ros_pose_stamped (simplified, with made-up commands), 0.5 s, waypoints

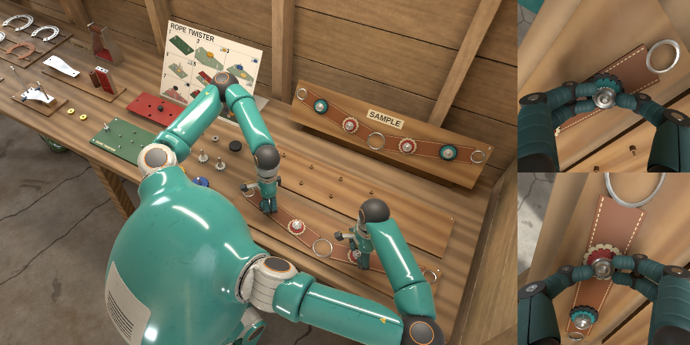R 379 -293 880, -1 0 -100, 64 77 0, 21, tips 0 -21 129, 12 17 130, -12 17 130. L 307 21 879, -2 1 -100, 52 85 -1, 21, tips 0 22 128, 12 -15 130, -12 -18 130. Base. Camera -152 -488 1949, 39 46 -80, 73 -68 -3
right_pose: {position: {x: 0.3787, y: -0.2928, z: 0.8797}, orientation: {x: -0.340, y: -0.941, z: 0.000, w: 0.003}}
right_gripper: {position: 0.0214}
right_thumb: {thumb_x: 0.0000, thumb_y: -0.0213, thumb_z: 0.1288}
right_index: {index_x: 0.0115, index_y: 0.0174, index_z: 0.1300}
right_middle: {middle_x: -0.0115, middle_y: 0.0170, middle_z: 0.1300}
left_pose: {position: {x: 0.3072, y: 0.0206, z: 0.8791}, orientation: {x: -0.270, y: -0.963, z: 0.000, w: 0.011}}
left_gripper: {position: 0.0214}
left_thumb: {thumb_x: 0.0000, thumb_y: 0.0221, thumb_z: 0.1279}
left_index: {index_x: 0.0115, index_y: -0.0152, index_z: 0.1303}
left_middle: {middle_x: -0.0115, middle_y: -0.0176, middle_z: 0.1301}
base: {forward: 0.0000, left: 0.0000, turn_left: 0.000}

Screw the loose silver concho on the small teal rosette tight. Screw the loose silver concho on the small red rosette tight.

right_pose: {position: {x: 0.3787, y: -0.2932, z: 0.8787}, orientation: {x: -0.698, y: -0.717, z: 0.003, w: 0.000}}
right_gripper: {position: 0.0065}
right_thumb: {thumb_x: 0.0000, thumb_y: -0.0133, thumb_z: 0.1259}
right_index: {index_x: 0.0115, index_y: 0.0103, index_z: 0.1270}
right_middle: {middle_x: -0.0115, middle_y: 0.0108, middle_z: 0.1280}
left_pose: {position: {x: 0.3083, y: 0.0219, z: 0.8790}, orientation: {x: -0.651, y: -0.759, z: 0.006, w: 0.008}}
left_gripper: {position: 0.0062}
left_thumb: {thumb_x: 0.0000, thumb_y: 0.0121, thumb_z: 0.1250}
left_index: {index_x: 0.0115, index_y: -0.0052, index_z: 0.1263}
left_middle: {middle_x: -0.0115, middle_y: -0.0066, middle_z: 0.1261}
base: {forward: -0.0001, left: 0.0001, turn_left: 0.000}
